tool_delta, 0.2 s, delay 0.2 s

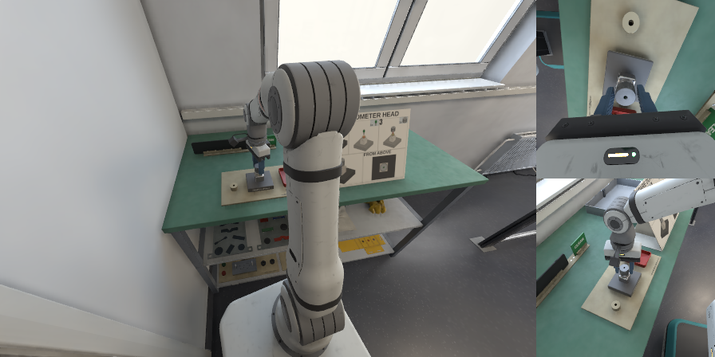R -39 465 561, 0 100 0, -48 0 88, 41. Camera 560, 0 68 73, 100 0 0

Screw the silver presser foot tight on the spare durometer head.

R500500500501500396500
